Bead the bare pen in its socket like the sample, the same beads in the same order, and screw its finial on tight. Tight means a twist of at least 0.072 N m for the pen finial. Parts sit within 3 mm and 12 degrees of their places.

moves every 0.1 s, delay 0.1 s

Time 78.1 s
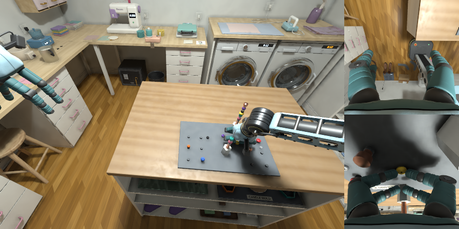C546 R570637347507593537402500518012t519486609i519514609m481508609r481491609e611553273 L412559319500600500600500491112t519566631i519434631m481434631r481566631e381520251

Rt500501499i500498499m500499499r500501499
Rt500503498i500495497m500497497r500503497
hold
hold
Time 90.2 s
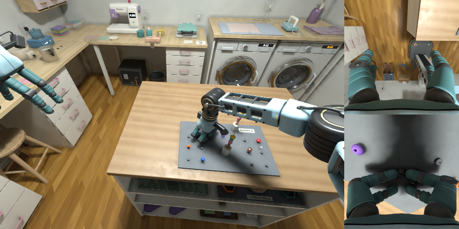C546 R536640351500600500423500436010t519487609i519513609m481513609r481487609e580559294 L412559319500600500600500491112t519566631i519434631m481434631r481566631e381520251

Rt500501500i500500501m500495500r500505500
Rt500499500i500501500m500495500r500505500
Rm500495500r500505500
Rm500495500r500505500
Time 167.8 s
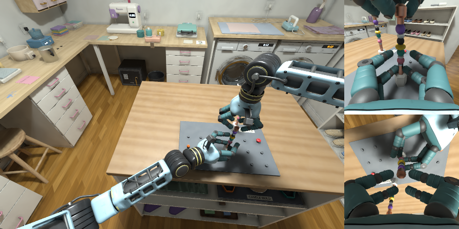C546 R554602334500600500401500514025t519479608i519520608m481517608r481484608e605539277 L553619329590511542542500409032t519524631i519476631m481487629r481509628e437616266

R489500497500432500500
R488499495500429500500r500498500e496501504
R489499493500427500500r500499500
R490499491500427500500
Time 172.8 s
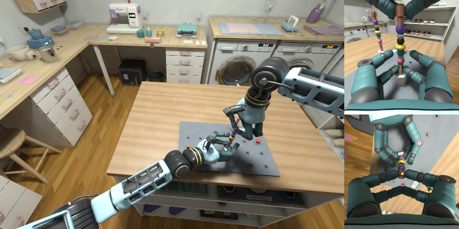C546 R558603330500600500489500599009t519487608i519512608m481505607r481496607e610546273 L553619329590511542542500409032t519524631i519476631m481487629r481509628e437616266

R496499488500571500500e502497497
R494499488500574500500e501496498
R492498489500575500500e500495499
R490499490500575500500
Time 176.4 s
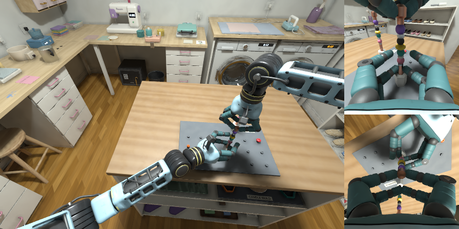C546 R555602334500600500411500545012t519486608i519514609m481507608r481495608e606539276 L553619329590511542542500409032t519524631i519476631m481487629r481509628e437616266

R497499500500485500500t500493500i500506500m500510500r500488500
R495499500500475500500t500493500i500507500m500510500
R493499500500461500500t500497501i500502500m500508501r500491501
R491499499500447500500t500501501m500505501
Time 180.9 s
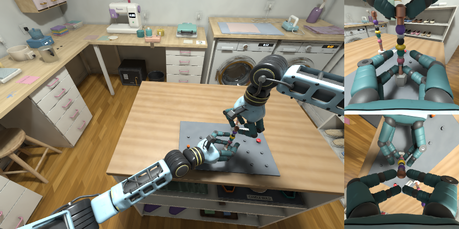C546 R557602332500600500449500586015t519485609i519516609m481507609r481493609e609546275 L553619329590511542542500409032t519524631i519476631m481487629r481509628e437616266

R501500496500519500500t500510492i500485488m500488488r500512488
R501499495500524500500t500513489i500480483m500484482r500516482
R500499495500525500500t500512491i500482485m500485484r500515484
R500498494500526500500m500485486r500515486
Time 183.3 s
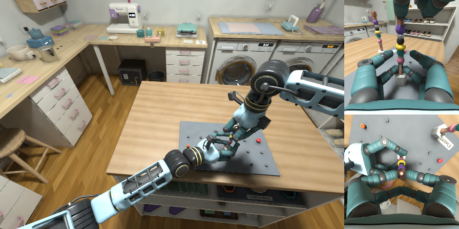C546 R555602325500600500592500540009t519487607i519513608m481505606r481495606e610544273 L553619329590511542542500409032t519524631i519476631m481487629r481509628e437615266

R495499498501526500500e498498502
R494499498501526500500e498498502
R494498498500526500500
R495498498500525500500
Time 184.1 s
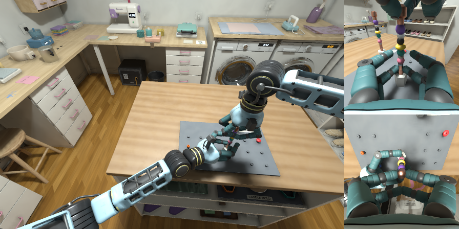C546 R552602325500600500598500482009t519487607i519513608m481505606r481495606e609544274 L553619329590511542542500409032t519524631i519476631m481487629r481509628e437616266

R495498500500525500500
R495498500500526500500
R495498501500526500500
R495499501501526500500
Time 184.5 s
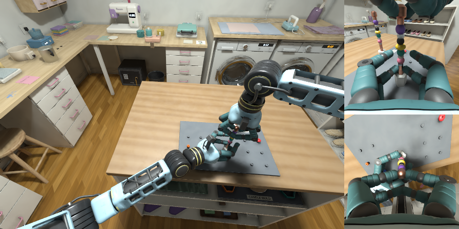C546 R551602325500600500589500454009t519487607i519513608m481505606r481495606e608544275 L553619329590511542542500409032t519524631i519476631m481487629r481509628e437616266

R495498501501525500500
R495498501501525500500e496495503
R495498502500526500500
R496498502500526500500
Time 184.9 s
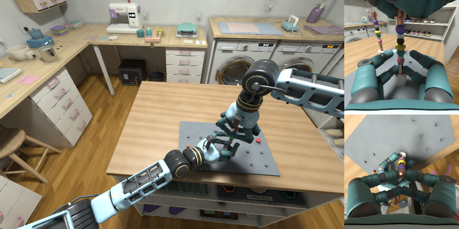C546 R550602326500600500572500430009t519487607i519513608m481505606r481495606e607543276 L553619329590511542542500409032t519524631i519476631m481487629r481509628e437616266

R496498502500526500500
R497499503501526499500
R497499503501526499500
R497498503500526499500
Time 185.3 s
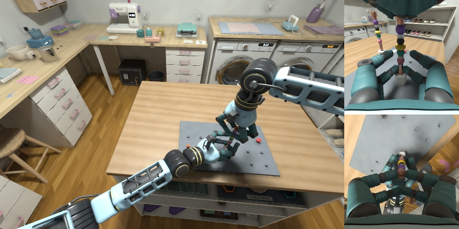C546 R549602327500600500548500412009t519487607i519513608m481505606r481495606e606542277 L553618329590511542542500409032t519524631i519476631m481487629r481509628e437616266

R497498503500526500500
R497498503500526500500
R498498503501525500500
R498498503500525500500
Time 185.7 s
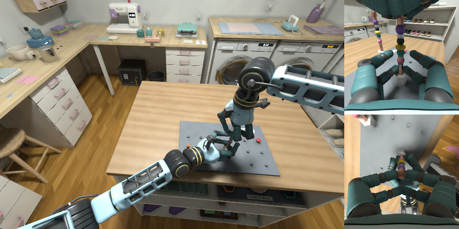C546 R548602329500600500520500402009t519487607i519513608m481505606r481495606e605542278 L553619329590511542542500409032t519524631i519476631m481487629r481509628e437616266

R499498503500526500500
R499499503500526500500
R499499503500526499500t500511493i500483487m500486488r500514488
R499499503500526499500t500510494i500484488m500487489r500513489
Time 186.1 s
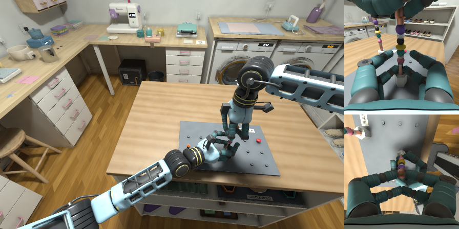C546 R548602330499600500494500400009t519487607i519513608m481505606r481495606e605542278 L553618329590511542542500409032t519524631i519476631m481487629r481509628e437616266

R500499503500526499500t500511493i500483487m500486488r500514488e497495502
R500499503501526500500t500512491i500482484m500485486r500515486
R500499503501525500500
R500499503500525500500
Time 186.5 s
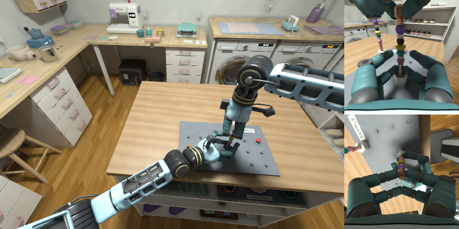C546 R549602331500600500462500408009t519487608i519513608m481505607r481495607e604541279 L553619329590511542542500409032t519524631i519476631m481487629r481509628e437615266

R501499502500523500500
R500499502500518500500
R500499501500513499500
R500499500500510499500
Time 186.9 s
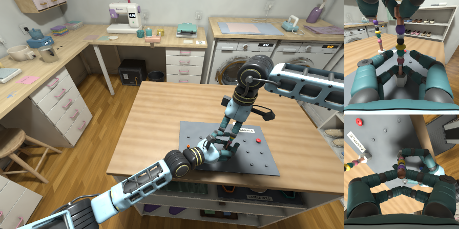C546 R549602332500600500440500420009t519487608i519513608m481505607r481495607e604541279 L553619329590511542542500409032t519524631i519476631m481487629r481509628e437616266

R500499500500509499500
R500499500500508500500
R499499500500507500500
R499499499500499500500 L499499499
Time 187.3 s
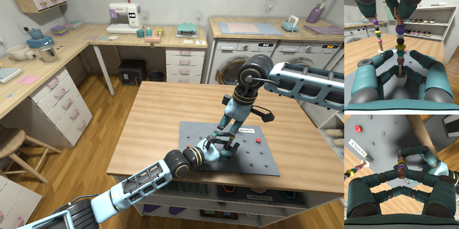C546 R550602333500600500433500426009t519487608i519513608m481505607r481495607e604541279 L553619329590511542542500409032t519524631i519476631m481487629r481509628e437616266

hold
hold
hold
hold
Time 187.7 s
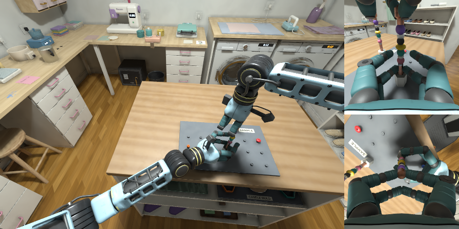C546 R549602333500600500434500425009t519487608i519513608m481505607r481495607e604541279 L553619329590511542542500409032t519524631i519476631m481487629r481509628e437616266

R500499500500509500500
R501499501500517500500
R502499501500524500500
R502499501500525500500
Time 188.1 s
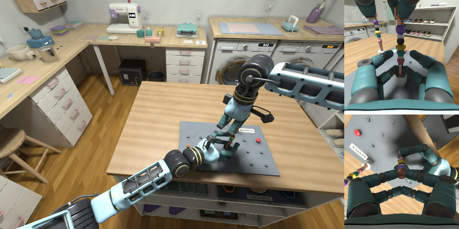C546 R550602333500600500424500435009t518487608i519513608m481505607r481495607e604541279 L553619329590511542542500409032t519524631i519476631m481487629r481509628e437616266

R502499501500520499500
R501499500500515499500
R501499500500511499500
R501499500500510500500
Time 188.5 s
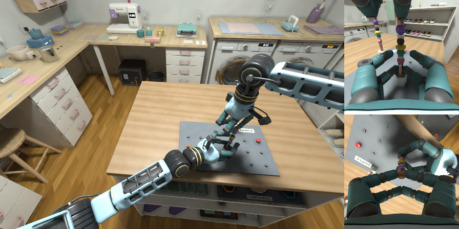C546 R551602334501600500413500451009t518487608i519513608m481505607r481495607e604541279 L553619329590511542542500409032t519524631i519476631m481487629r481509628e437616266

R500499500500509500500
R501499500500510500500
R501499500500514500500
R502499500500518500500
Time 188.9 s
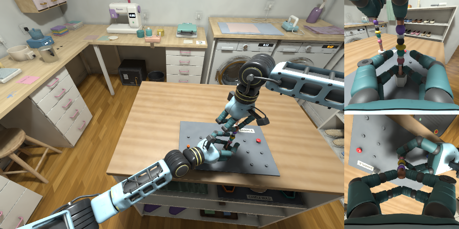C546 R551602334500600500407500462009t518487608i519513608m481505607r481495607e604541279 L553619329590511542542500409032t519524631i519476631m481487629r481509628e437616266

R501499500501515500500
hold
hold
R499499499500501500500
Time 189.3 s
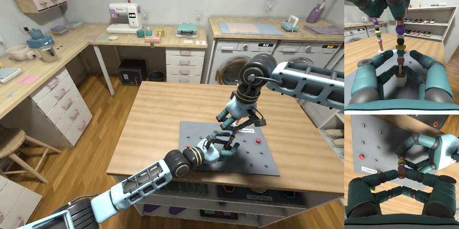C546 R552602334500600501403500475009t518487608i519513608m481505607r481495607e604541278 L553619329590511542542500409032t519524631i519476631m481487629r481509628e437616266

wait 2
R501499499500509500500
R502499499500517500500
R503499499500523500500
R503499499500525500500
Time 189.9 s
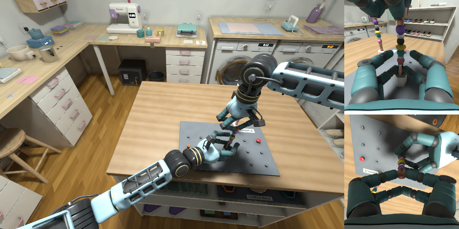C546 R552602334500600501401500485009t518487608i519513608m481505607r481495607e605541278 L553619329590511542542500409032t519524631i519476631m481487629r481509628e437616266

R503499499500526500500e500496499
R504499499500526500500
R503499498500526500500
R503499498500525500500
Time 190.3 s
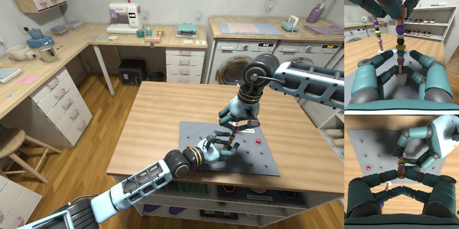C546 R554602334500600500401500514009t518487608i519513608m481505607r481495607e605540277 L553619329590511542542500409032t519524631i519476631m481487629r481509628e437616266

R502499498500520500500
R501499498500513500500
R501499498500508499500
R500499499500506499500
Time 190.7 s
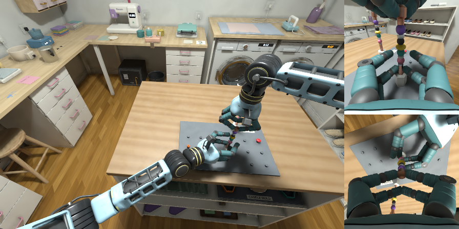C546 R555602334500600500406500535009t518488608i519513608m481505607r481495607e606540277 L553619329590511542542500409032t519524631i519476631m481487629r481509628e437616266

R500499499500506500500
R500499498500506500500
hold
hold
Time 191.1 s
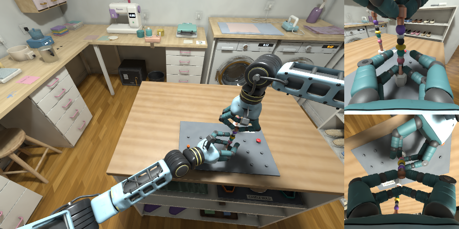C546 R555602334500600500409500540009t518488608i519513608m481505607r481495607e606540277 L553619329590511542542500409032t519524631i519476631m481487629r481509628e437616266

R499499499500500500500
hold
hold
hold
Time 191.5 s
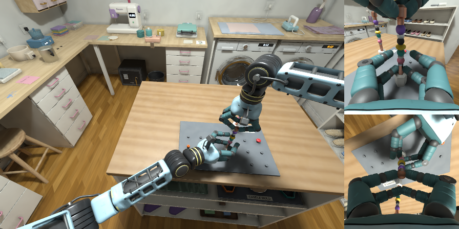C546 R555602334500600500409500541009t518488608i519513608m481505607r481495607e606540277 L553619329590511542542500409032t519524631i519476631m481487629r481509628e437616266

hold
Rt500510493i500484487m500487488r500513488 Lm500513494r500489494
Rt500504497i500493495m500494495r500506495 Lm500505498r500495498
Rt500499500i500501500m500501500r500499500 Lt500501500i500499500m500499500r500501500
Rt500497500i500503500m500503500r500497500 Lt500503500i500497500m500497500r500503500
Rt500496500i500504500m500504500r500496500 Lt500505500i500495500m500496500r500505500
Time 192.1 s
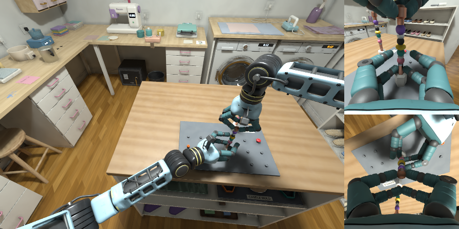C546 R555602334500600500409500541013t518486608i519515608m481507607r481493607e606540277 L553619329590511542542500409033t519525631i519475631m481485630r481511628e437616266

R499499499t500488502i500512502m500517501r500483501 L498499499t500513500i500486500m500480501r500522502
R499495499t500486504i500514503m500518503r500482503 L495499497t500510500i500491500m500480501r500522503
R499490499t500492502i500509502 L491498495t500506500m500484501
R499481499m500508502r500492502 L482496491r500510501
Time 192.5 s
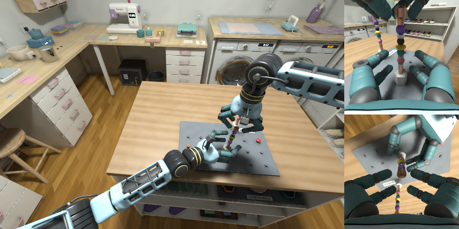C546 R555601334500600500409500541037t518473611i519526611m481523610r481478609e605539277 L552619328590511542542500409054t519536632i519465632m481468631r481530630e436616266

R499472498r500496501 L472493487
R499462498r500498501 L462487482
R499457499 L457484479m500499500
R498458499 L458481479
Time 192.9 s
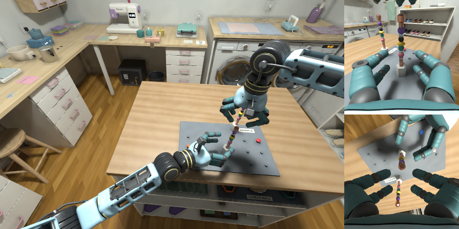C546 R555590334500600500409500541037t518474610i519526611m481526611r481474611e605536276 L541615324590511542542500409054t519536632i519465631m481465631r481535631e426616260

R498464499 L463481481
R499474499 L472484486
R500483499 L482489491
R500491499 L491494495
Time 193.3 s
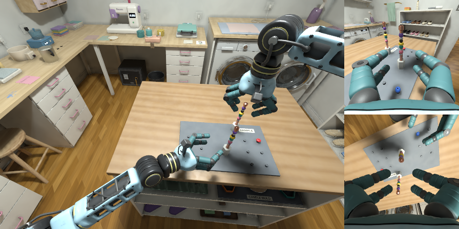C546 R555580334500600500409500541037t518474610i519526611m481526611r481474611e605533276 L531610319590511542542500409054t519536632i519465631m481465631r481535631e417615255

L496497497
hold
hold
hold
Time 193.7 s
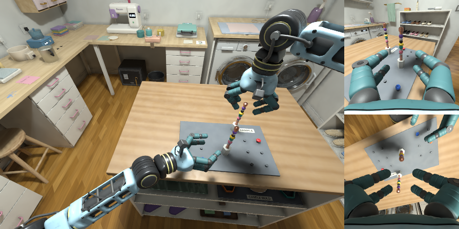C546 R555579334500600500409500541037t518474610i519526611m481526611r481474611e604532276 L530610318590511542542500409054t519536632i519465631m481465631r481535631e416615255

hold
hold
hold
hold
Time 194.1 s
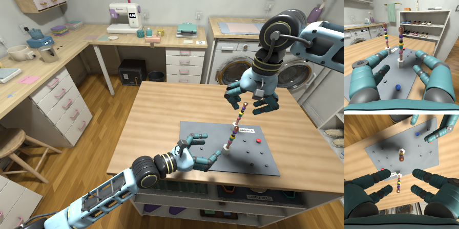C546 R555579334500600500409500541037t518474610i519526611m481526611r481474611e604532276 L530610318590511542542500409054t519536632i519465631m481465631r481535631e416615255

hold
hold
hold
hold
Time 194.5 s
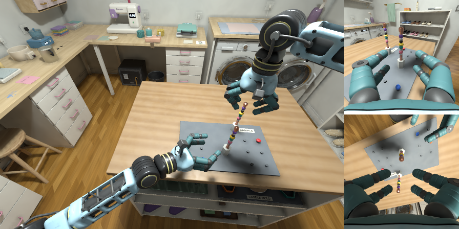C546 R555579334500600500409500541037t518474610i519526611m481526611r481474611e604532276 L530610318590511542542500409054t519536632i519465631m481465631r481535631e416615255

done
